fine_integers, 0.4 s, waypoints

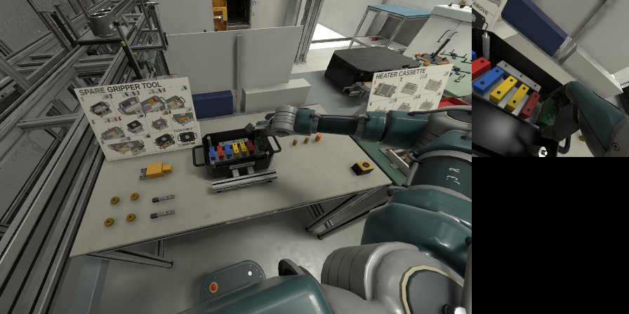R 537 -259 929, 0 2 -100, 100 -8 0, 34, tips 14 13 124, 15 78 125, 6 45 63, -10 43 56, -22 42 51. Base. Head -17 52. Camera 125 -27 1422, 59 -18 -79, -29 -96 0
53697,-25930,92864,-23022,-21198,-214,3355,1401,1264,12439,1546,7775,12540,620,4463,6286,-977,4319,5564,-2200,4173,5072,0,0,0,-2947,9083

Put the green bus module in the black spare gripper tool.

53875,-25896,91641,-23107,-20907,-261,1843,1505,3259,12145,1737,5852,12115,620,4464,6277,-990,4256,5578,-2166,4174,5070,2,-8,0,-2944,9081
